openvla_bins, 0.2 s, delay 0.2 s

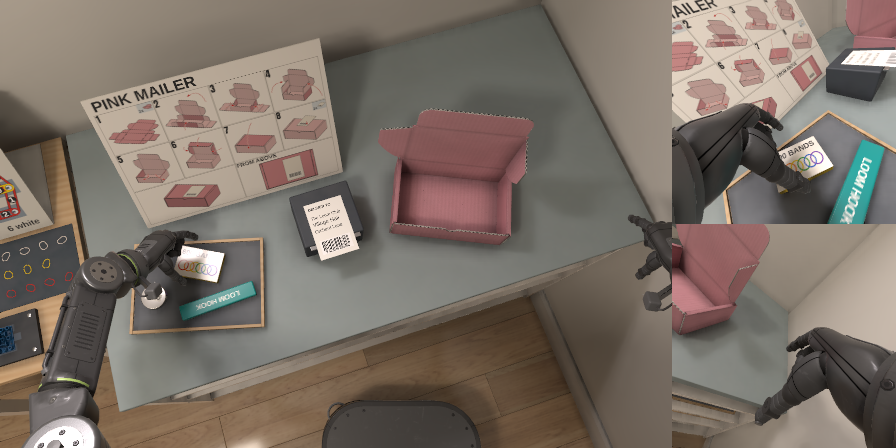R 518 38 948, -2 13 99, -7 -99 13, 61, tips 13 -11 103, 13 89 104, 5 37 62, -9 33 56, -18 33 50. L -280 65 1038, 39 34 85, -18 94 -29, 51, tips 13 4 105, 13 -83 105, 5 -36 62, -8 -34 55, -18 -33 50. Base. Camera 1888, 0 -30 -95

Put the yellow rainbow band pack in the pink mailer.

128 128 128 128 128 128 192 128 128 128 128 128 128 128 128 128 128 128 128 128 128 128 130 131 145 128 128 128 157 128 128 128 128 129 128 128 128 128 128 128 128 128 128 128 128 128 128
